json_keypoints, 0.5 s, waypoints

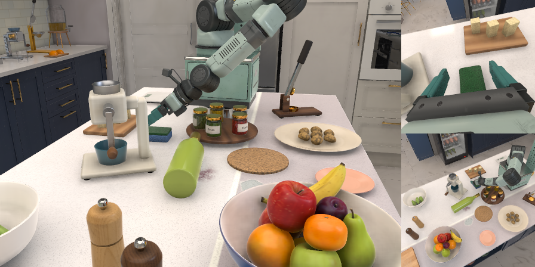R 349 -161 74, 8 -80 -60, -100 -10 0, 94. Camera 1406 313 434, -90 -26 -34, -28 96 -1
{"arm": {"points": [339.3, -65.0, 146.0, 405.7, -154.9, 74.2, 292.3, -166.1, 73.9]}}

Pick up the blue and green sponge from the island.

{"arm": {"points": [340.4, -69.8, 111.5, 406.9, -159.6, 39.7, 293.4, -170.9, 39.3]}}
